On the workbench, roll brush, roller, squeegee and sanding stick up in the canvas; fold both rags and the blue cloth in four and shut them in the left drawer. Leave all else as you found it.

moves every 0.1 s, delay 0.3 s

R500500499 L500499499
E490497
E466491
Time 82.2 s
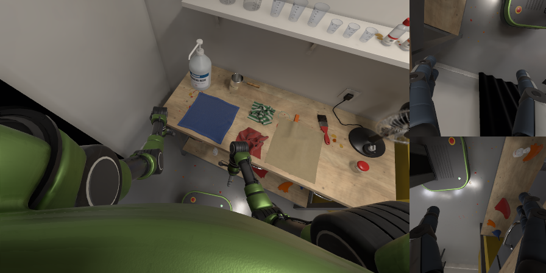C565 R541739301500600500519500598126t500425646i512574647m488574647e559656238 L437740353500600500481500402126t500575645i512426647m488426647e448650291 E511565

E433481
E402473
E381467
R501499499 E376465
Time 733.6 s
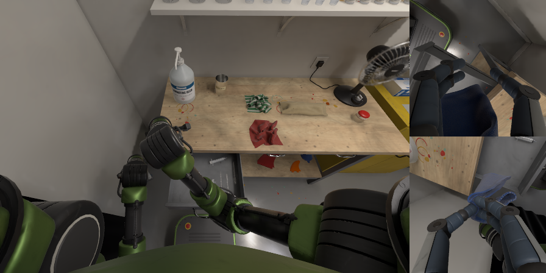C558 R468626323489595529534531411000t500490644i512503647m488504647e522649266 L433680313493599512450486586041t500529646i512472647m488471646e449650208 E500558

R506512523499500500500
R507510524
R507508524499501500500
R508508525499501500500
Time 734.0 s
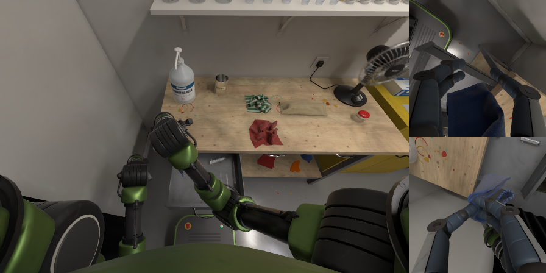C558 R469631331489596527535529411000t500490644i512503647m488504647e525649268 L433680313493599512450486586041t500529646i512472647m488471646e449650208 E500558

R509508525499501500500
R509508525499501500500
R510507524499502499500
R510507524
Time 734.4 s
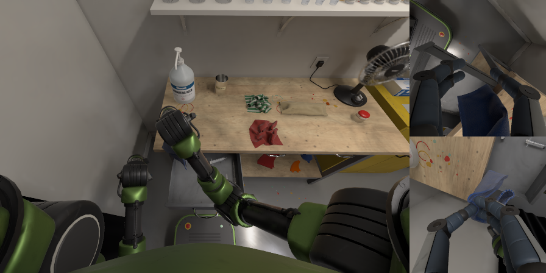C558 R471634339490596526534528410000t500490644i512503647m488504647e527649271 L433680313493599512450486586041t500529646i512472647m488471646e449650208 E500558

R510507523499502500500
R511507524499502500500
R511508524499502500500
R512508524499502499500
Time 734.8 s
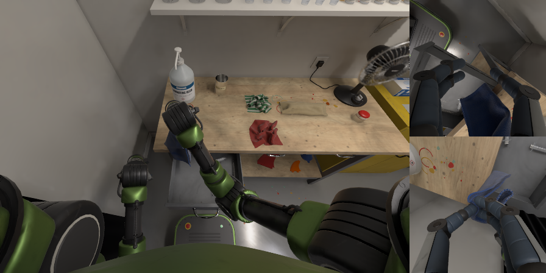C558 R474637349491597524533526409000t500490644i512503647m488504647e528648275 L433680313493599512450486586041t500529646i512472647m488471646e449650208 E500558

R512508523498502499500
R512508523
R512508523499502500500
R512509523499502500500
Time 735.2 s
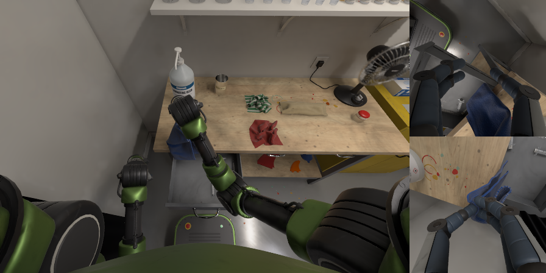C558 R478640358492597522531524408000t500490644i512503647m488504647e529647279 L433680313493599512450486586041t500529646i512472647m488471646e449650208 E500558

R512510522499502500500
R512511522499502500500
R511512521499502500500
R511513521
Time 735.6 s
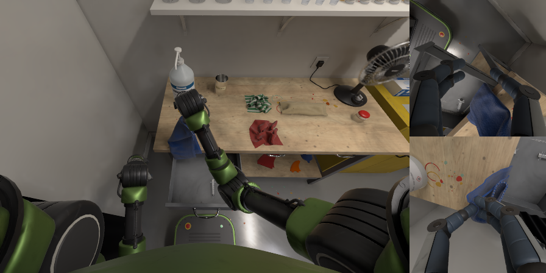C558 R482644366493598520529521407000t500490644i512503647m488504647e530646283 L433680313493599512450486586041t500529646i512472647m488471646e449650207 E500558

R511513521499502500500
R511514521
R510515520500502500500
R510515520500502499500
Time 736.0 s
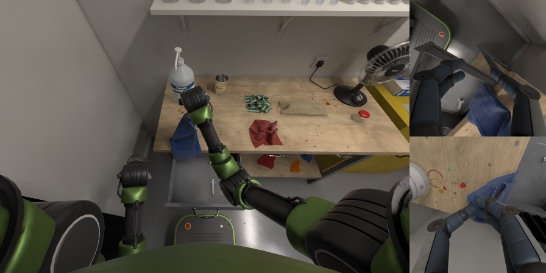C558 R485648374494598519527520406000t500490644i512503647m488504647e532645286 L433680313493599512450486586041t500529646i512472647m488471646e449650207 E500558

R510515520500502499500
R510515520499502500500
R510516519499502500500
R510516519
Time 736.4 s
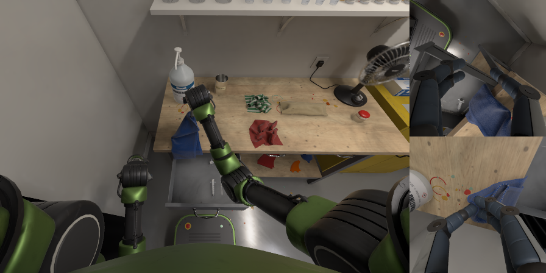C558 R489654382495598518525519405000t500490644i512503647m488504647e533644288 L433680313493599512450486586041t500529646i512472647m488471646e449650207 E500558

R510516520500502500500
R509516520
R509516520501502500500
R509516519501502500500
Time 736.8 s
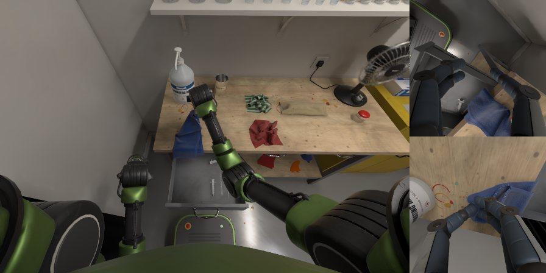C558 R492660389496598517523517404000t500490644i512503647m488504647e534642291 L433680312493599512450486586041t500529646i512472647m488471646e449650207 E500558

R509516519501502500500
R509516519501502501500
R509517519501502501500
R509517519501502500500
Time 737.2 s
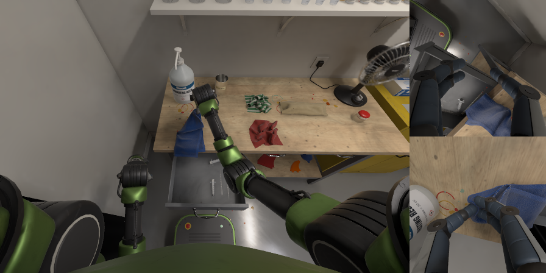C558 R495666396496598517521518404000t500490644i512503647m488504647e535641294 L433680312493599512450486586041t500529646i512472647m488471646e449650207 E500558

R508516519501502500500
R508516520501502500500
R509516520501502500500
R509516520501502500500
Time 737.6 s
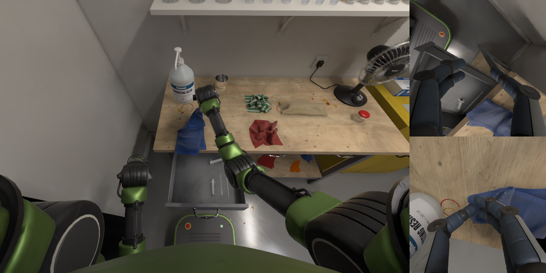C558 R498672404496598518518518403000t500490644i512503647m488504647e536639298 L433680312493599512450486586041t500529646i512472647m488471646e449650207 E500558

R508516520501502501500
R508516520502502501500
R508515520502503500500
R508515520503503500500
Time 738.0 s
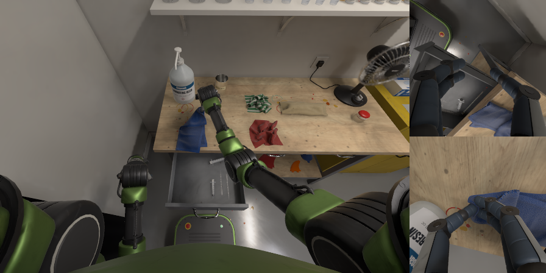C558 R501678411497598519516519403000t500490644i512503647m488504647e536635302 L433680312493599512450486586041t500529646i512472647m488471646e449650207 E500558

R508514520
R508514520503502501500
R508513519
R507511516502502500500
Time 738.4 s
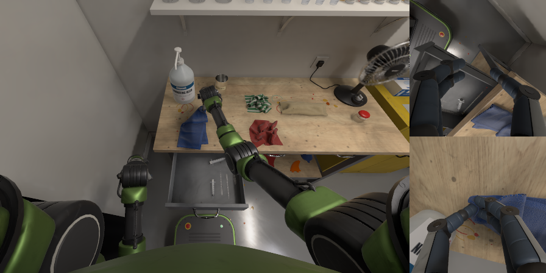C558 R503684419497598521513521403000t500490644i512503647m488504647e536631308 L433680312493599512450486586041t500529646i512472647m488471646e449650207 E500558

R505508512502502500500
R503506508
R502503504
hold
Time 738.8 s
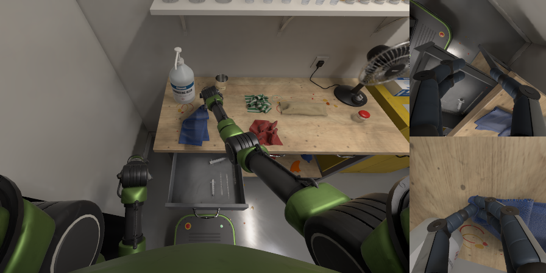C558 R505689425497597523511523403000t500490644i512503647m488504647e535624314 L433680312493599512450486586041t500529646i512472647m488471646e449650207 E500558

hold
hold
Rt500529482i500474484m500476485
Rt500519489i500485490m500486491
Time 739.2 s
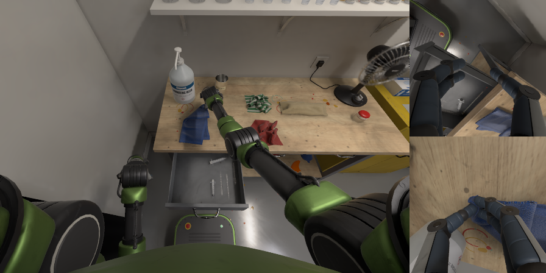C558 R506690427497597524510524403000t500490644i512503647m488504647e535621317 L433680312493599512450486586041t500529646i512472647m488471646e449650207 E500558

R501499500t500498499i500508498m500507498
Rt500482502i500522500m500521500
Rt500478503i500525500m500523500
Rt500481502i500520500
Rt500493500i500509500m500508500
Rt500499500i500502500
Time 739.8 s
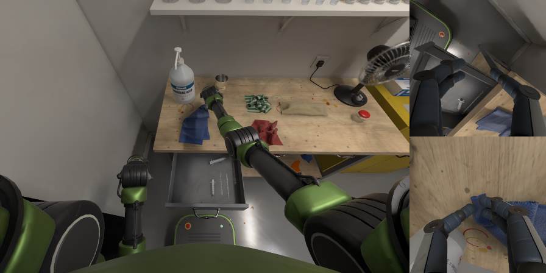C558 R506690428497597524510524403017t500482644i512515646m488516646e535620317 L433680312493599512450486586041t500529646i512472647m488471646e449650207 E500558

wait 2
R500498499
hold
R501497499
R501498499
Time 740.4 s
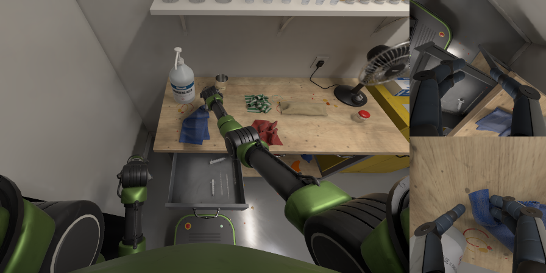C558 R506690428497597524510524403040t500470645i512528646m488528646e535620317 L433680312493599512450486586041t500529646i512472647m488471646e449650207 E500558

hold
R501498500
hold
hold
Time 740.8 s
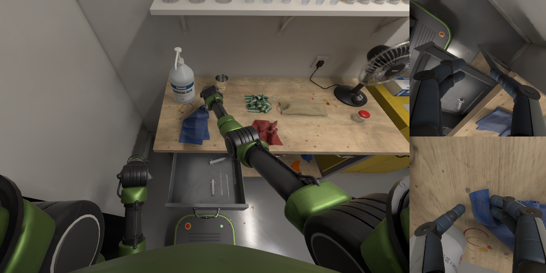C558 R506690428497597524510524403040t500471645i512528646m488528646e535620317 L433680312493599512450486586041t500529646i512472647m488471646e449650207 E500558

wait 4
R500498498
hold
hold
hold
R501493498
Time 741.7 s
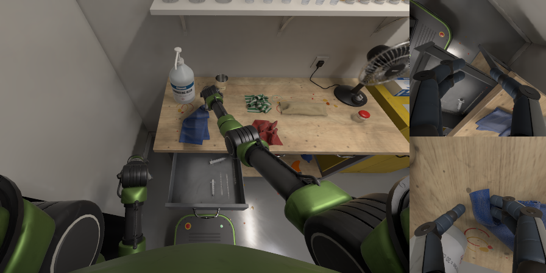C558 R506689428497597524510524403040t500471645i512528646m488528646e535619317 L433680312493599512450486586041t500529646i512472647m488471646e449650207 E500558

R502485497
R505476496500501500500
R509470494499502500500
R513470488498503500500
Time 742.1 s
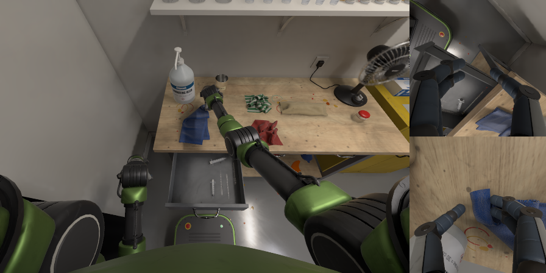C558 R506689428497597524510524403040t500471645i512528646m488528646e535620317 L433680312493599512450486586041t500529646i512472647m488471646e449650207 E500558

R517473483496504500500
R519478479496505500500
R521481477496505500500
R522485475496505500500
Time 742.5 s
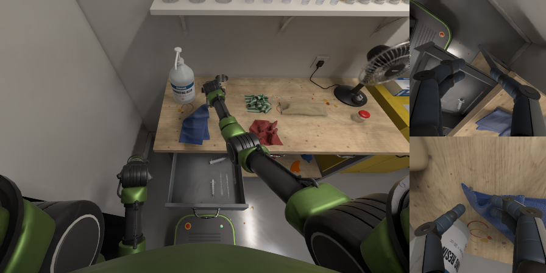C558 R509679426498597523508523403040t500471645i512528646m488528646e537625314 L433680312493599512450486586041t500529646i512472647m488471646e449650207 E500558

R522488473496505500500
R522491472496505499500
R522494471496506499500
R522496471495506500500
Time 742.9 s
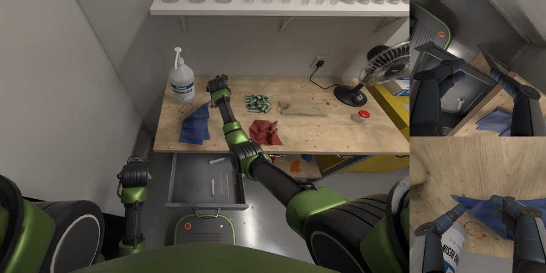C558 R516673418499598518502518402040t500471645i512528646m488528646e540631308 L433680312493599512450486586041t500529646i512472647m488471646e449650207 E500558

R521498471496506500500
R521499471496505500500
R521500470496505500500
R520499469496506501500
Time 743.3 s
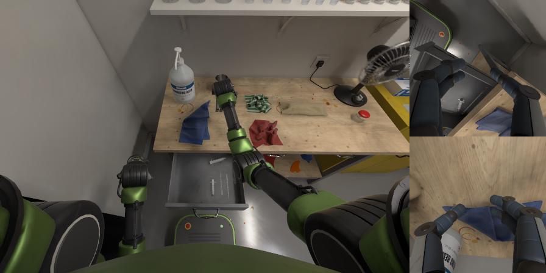C558 R524671408500599513495513401040t500471645i512528646m488528646e543637302 L433680312493599512450486586041t500529646i512472647m488471646e449650207 E500558

R520499469496506501500
R519499469496506500500
R518500469496505500500
R516500472497505500500
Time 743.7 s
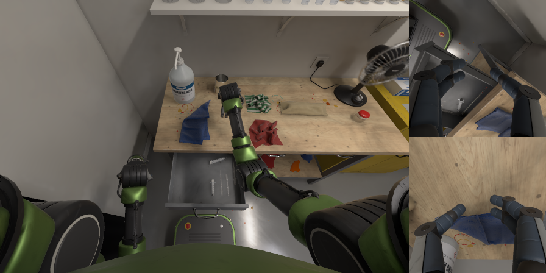C558 R531671397500600509488509401040t500471645i512528646m488528646e546643295 L433680312493599512450486586041t500529646i512472647m488471646e449650207 E500558

R514500475497504500500
R511499480498503500500
R508499485498502500500
R505499491
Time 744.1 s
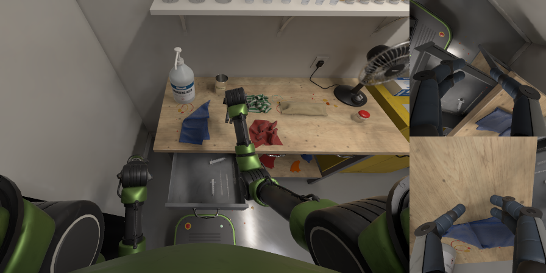C558 R537671387500600505482505402040t500471645i512528646m488528646e549647289 L433680312493599512450486586041t500529646i512472647m488471646e449650207 E500558

hold
hold
hold
hold
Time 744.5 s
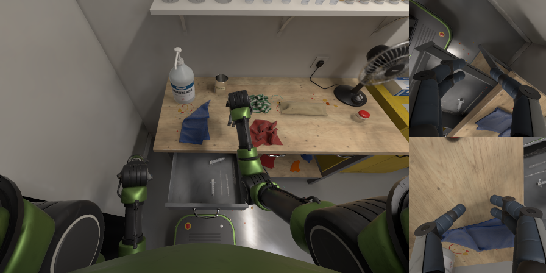C558 R540671383500600503479503402040t500471645i512528646m488528646e550649285 L433680313493599512450486586041t500529646i512472647m488471646e449650207 E500558

hold
hold
R500500500
hold
hold
R500499499
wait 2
L505497504500501500500t500494500i500505500m500504500
L510495509500503500500
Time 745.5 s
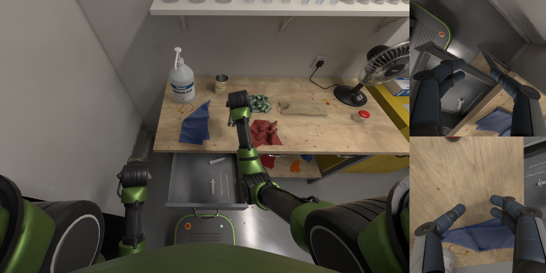C558 R540671383500600503479503402040t500471645i512528646m488528646e550649285 L433680313493599512450486586041t500529646i512472647m488471646e449650207 E500558

L516494516499505500500t500495500i500505500m500504500
L520493521499506500500i500503500m500504500
L523492525499507500500t500493498i500505499m500504499
L524492526499508499500t500499500i500501500m500502500
L525493525499508499500t500501500
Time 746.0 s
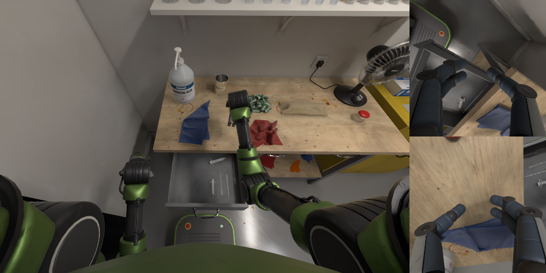C558 R540671383500600503479503402040t500471645i512528646m488528646e550649286 L435679316494599512453486587031t500524646i512476647m488475646e447652211 E500558

L526494524499508499500
L526496524500508500500
L526496524500508500500
L527497524499508499500
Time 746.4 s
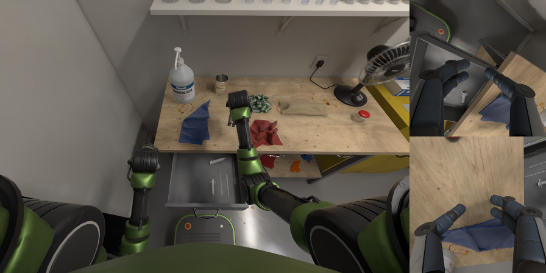C558 R540671383500600503479503402040t500471645i512528646m488528646e550649285 L443677324495599511461488591026t500521645i512479646m488478646e445655222 E500558

L527498523499508499500
L527499523499508499500
L528500523500507500500
L528501522500507500500
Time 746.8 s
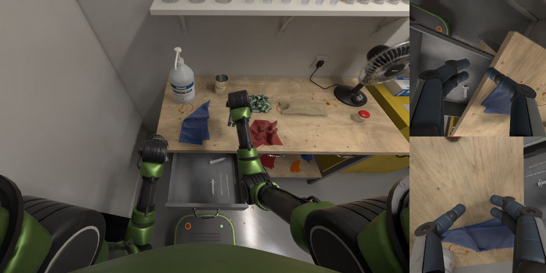C558 R540671383500600503479503402040t500471645i512528646m488528646e550649285 L453676333496599510470489595027t500523645i512478646m488478646e445657233 E500558

L528502522500507500500
L528503521499507499500
L528504521499507499500
L529505521499507499500
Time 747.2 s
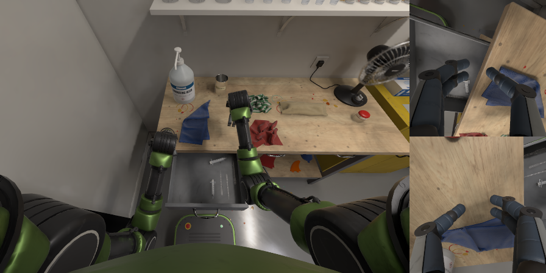C558 R540671383500600503479503402040t500471645i512528646m488528646e550649285 L461676341497599510477490597027t500523645i512478646m488478646e447658243 E500558

L529506521500507500500
L528507520500507500500
L528509519500507500500
L528510518499508499500
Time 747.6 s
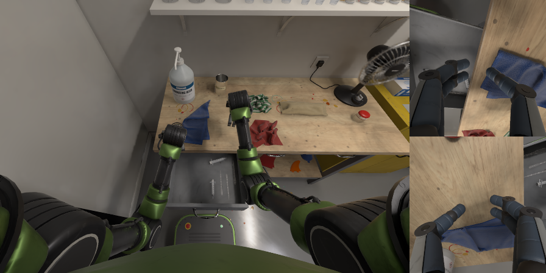C558 R540671383500600503479503402040t500471645i512528646m488528646e550649285 L472677349498600508487492599027t500523645i512478646m488478646e450658252 E500558

L528512518499508499500
L527515516499508499500
L526517514500507500500
L521519510500505500500
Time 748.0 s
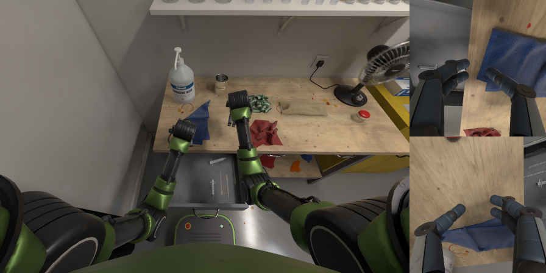C558 R540671382500600503479503402040t500471645i512528646m488528646e550649285 L482681357499600508496492600027t500523645i512478646m488478646e453657260 E500558

L516520507501504499500
L511517504
L507513502501502499500
L503507501
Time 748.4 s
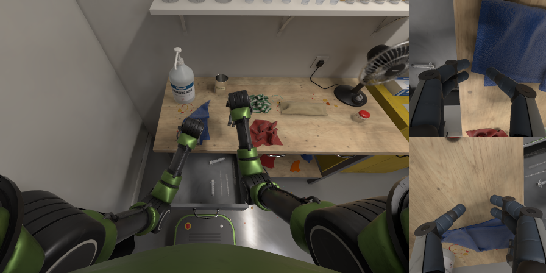C558 R540671382500600503479503402040t500471645i512528646m488528646e550649285 L491687362499600506504494600027t500523645i512478646m488478646e456655265 E500558

L501503500
L500500500500500500500
hold
L500499499
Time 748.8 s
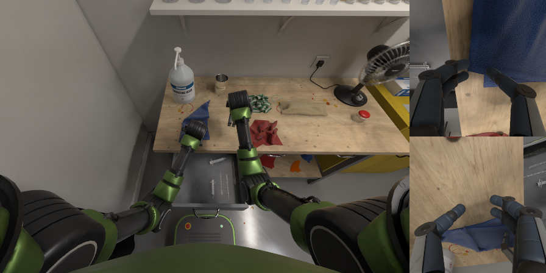C558 R540671382500600503479503402040t500471645i512528646m488528646e550649285 L495692364501600507507493600027t500523645i512478646m488478646e457655265 E500558

L499500499
L498502499
L497504500
hold
hold
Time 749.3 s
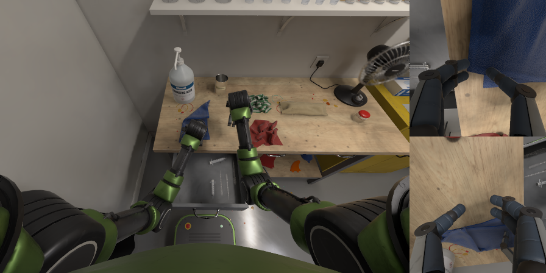C558 R540671382500600503479503402040t500471645i512528646m488528646e550649285 L495692364500600507507493600027t500523645i512478646m488478646e457655266 E500558

hold
hold
L500502499
L500503499
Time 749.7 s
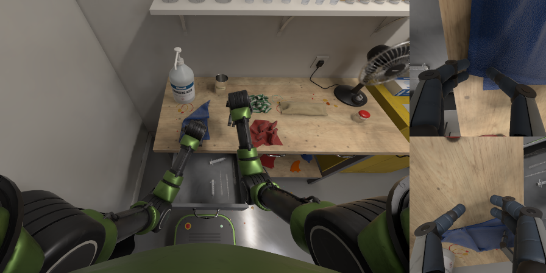C558 R540671382500600503479503402040t500471645i512528646m488528646e550649285 L494693364501600507507493600027t500523645i512478646m488478646e457655265 E500558

L499505499
L499505498
L500505498
L500504499
L500503499
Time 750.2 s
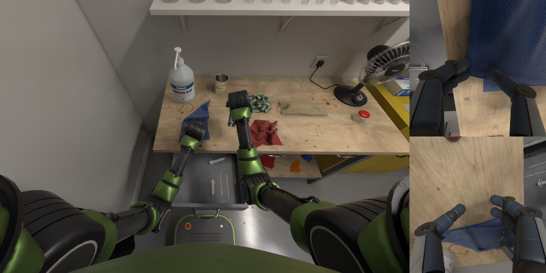C558 R540671382500600503479503402040t500471645i512528646m488528646e550649285 L494695364500600507507493600027t500523645i512478646m488478646e457655265 E500558

L500503499
hold
Lm500501500
hold
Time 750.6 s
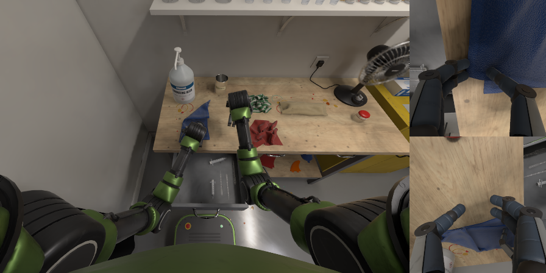C558 R540671382500600503479503402040t500471645i512528646m488528646e550649285 L494696364501600507507493600027t500523645i512478646m488478646e457655265 E500558

Lm500501501
hold
Lt500500501
hold
Lt500497500i500504500m500505500
Lt500495500m500506500
Lt500495500i500505500m500506500
Lt500495500i500505500m500506500
Lt500494500i500505500m500506500
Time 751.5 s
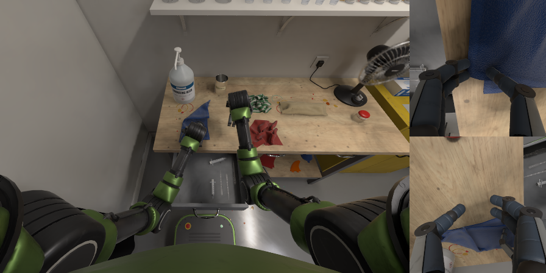C558 R540671383500600503479503402040t500471645i512528646m488528646e550649285 L494696364501600508507492599024t500522646i512480646m488481647e457655265 E500558

Lt500494500i500505500m500506500
Lt500500499i500505500m500506500
Li500505500m500506499
Lt500502500i500505500m500506500
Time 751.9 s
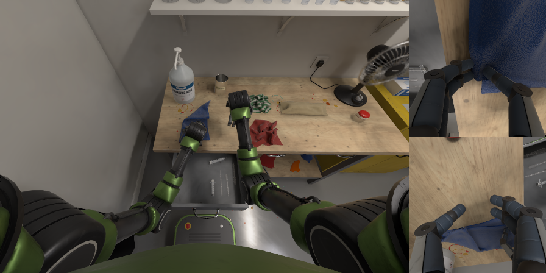C558 R540671383500600503479503402040t500471645i512528646m488528646e550649285 L494696365501600508507492599013t500517646i512486646m488488647e457655265 E500558

Li500505500m500506500
Li500505500m500505500
Li500505500m500505499
Li500505500
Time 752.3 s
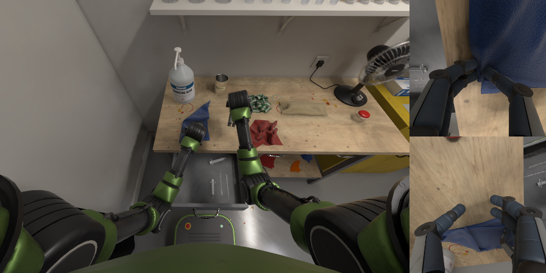C558 R540671383500600503479503402040t500471645i512528646m488528646e550649285 L494696364501600508507492599007t500517645i512491647m488494647e456655265 E500558

Li500505500
Lt500488496i500508496m500510496
Lt500476489i500517490m500519490
Lt500468482i500522485m500525484
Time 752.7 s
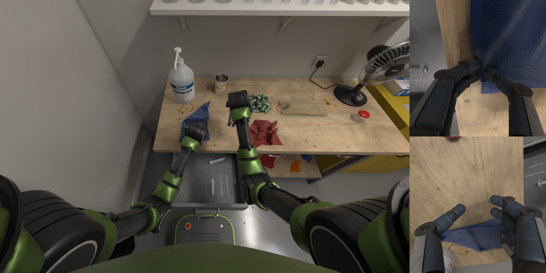C558 R540671383500600503479503402040t500471645i512528646m488528646e550649285 L494696364501600508507492599003t500518645i512497647m488498647e456655265 E500558

hold
Lt500471483
hold
hold
hold
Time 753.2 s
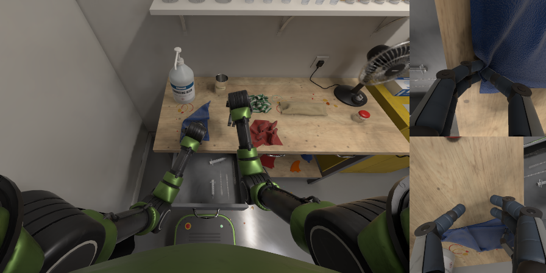C558 R540671382500600503479503402040t500471645i512528646m488528646e550649285 L494696364501600508507492599000t500514644i512500645m488501646e456655265 E500558

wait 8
L499500498
L499497498
L499494498
L500491499
L500487499
L500483499
L500478499
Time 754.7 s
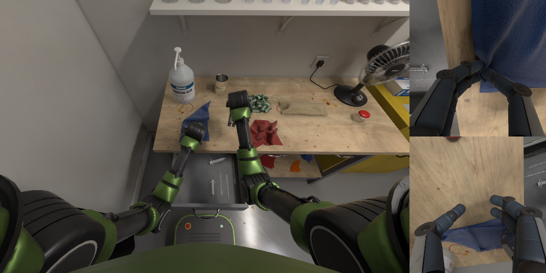C558 R540671382500600503479503402040t500471645i512528646m488528646e550649285 L494695364501600507507493600000t500514644i512500645m488501646e456655265 E500558

L500475499
L500481499
hold
hold
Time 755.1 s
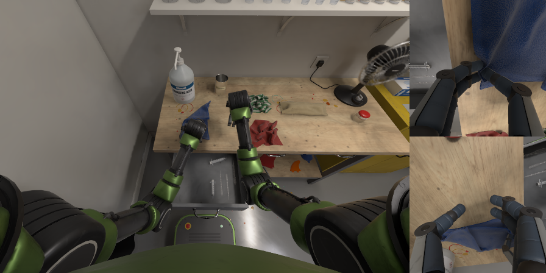C558 R540671382500600503479503402040t500471645i512528646m488528646e550649285 L494689364501600507507493600000t500514644i512500645m488501646e457655266 E500558

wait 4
L499499499
hold
hold
hold
L498495499500499500500
L496490500
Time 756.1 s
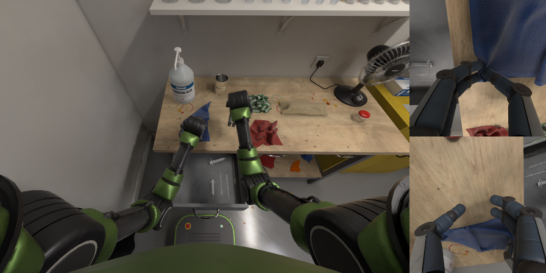C558 R540671382500600503479503402040t500471645i512528646m488528646e550649285 L494686364501600507507493600000t500514644i512500645m488501646e457655267 E500558

L492484500499497500500
L489480501499497500500
L486478501499496500500
L484478502499496500500
L482481502499495501500
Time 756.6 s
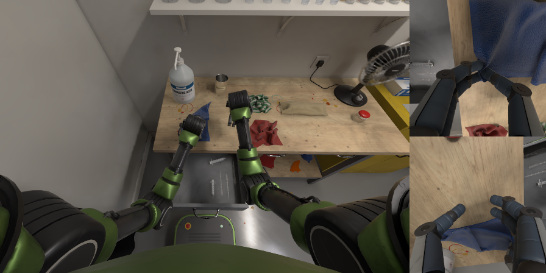C558 R540671382500600503479503402040t500471645i512528646m488528646e550649285 L492683364500600507505493600000t500514644i512500645m488501646e457655268 E500558

L481483502499495501500
L479485502499495500500
L478486503499495500500
L476488503499495500500
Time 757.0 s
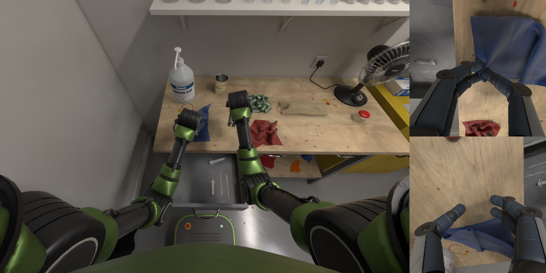C558 R540671382500600503479503402040t500471645i512528646m488528646e550649285 L487676365500600505500495600000t500514644i512500645m488501646e457654270 E500558

L476490503499495500500
L475493503499495500500
L475495503499495500500
L474498503499495501500
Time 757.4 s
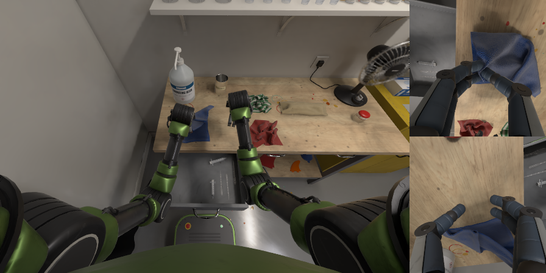C558 R540671382500600503479503402040t500471645i512528646m488528646e550649285 L480671366500600504494496600000t500514644i512500645m488501646e456653272 E500558

L475499503499495500500
L474499503499495500500i500520487
L475499503499495500500
L477499503499495500500
